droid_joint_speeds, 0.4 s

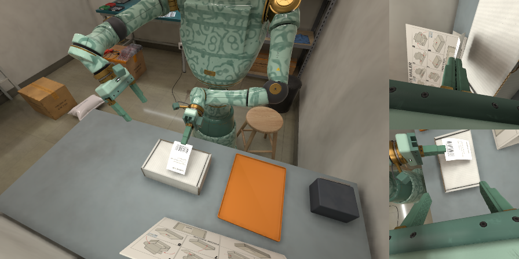R joints 80 23 -64 64 126 -106 -24, 571 -95 1116, -5 47 -88, 100 10 0, 88. L joints 51 18 -91 95 9 -101 38, 528 57 961, 93 10 -34, -34 -2 -94, 0. Torso joints 426. Base. Camera 896 297 1534, -58 -30 -75, -44 90 -3

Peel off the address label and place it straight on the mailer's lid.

[0.00, 0.00, 0.00, 0.00, 0.00, 0.00, 0.00, 0.20, 0.02, -0.22, 0.01, -0.24, 0.01, 0.03, -0.02, 1.00, -0.001, 0.000, 0.000, 0.000]
